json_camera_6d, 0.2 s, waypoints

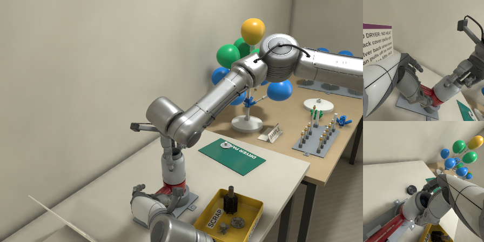R -27 115 1000, 4 89 46, 21 -46 86, 71, tips 11 6 134, 26 94 136, 7 94 136, -11 46 61. L -65 192 896, 28 -12 95, 96 10 -27, 55, tips 11 -2 134, 16 -100 135, 6 -47 80, -11 -44 71. Base. Camera 735, -4 -89 -46
{"right": {"position": [-0.027, 0.115, 1.000], "rotation": [-0.978, -0.058, 0.202, 0.206, -0.460, 0.864], "gripper": 0.071, "thumb": [0.011, 0.006, 0.134], "index": [0.026, 0.094, 0.136], "middle": [0.007, 0.094, 0.136], "ring": [-0.011, 0.046, 0.061]}, "left": {"position": [-0.065, 0.192, 0.896], "rotation": [0.062, -0.987, -0.146, 0.957, 0.100, -0.271], "gripper": 0.055, "thumb": [0.011, -0.002, 0.134], "index": [0.016, -0.100, 0.135], "middle": [0.006, -0.047, 0.080], "ring": [-0.011, -0.044, 0.071]}, "base": [0.000, 0.000, 0.000]}

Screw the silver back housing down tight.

{"right": {"position": [-0.025, 0.115, 1.000], "rotation": [-0.911, 0.223, -0.345, -0.409, -0.408, 0.816], "gripper": 0.082, "thumb": [0.011, 0.002, 0.134], "index": [0.026, 0.100, 0.136], "middle": [0.007, 0.100, 0.136], "ring": [-0.011, 0.045, 0.067]}, "left": {"position": [-0.065, 0.192, 0.896], "rotation": [0.065, -0.988, -0.141, 0.958, 0.102, -0.270], "gripper": 0.055, "thumb": [0.011, -0.002, 0.134], "index": [0.016, -0.100, 0.135], "middle": [0.006, -0.047, 0.079], "ring": [-0.011, -0.044, 0.071]}, "base": [0.000, 0.000, 0.000]}
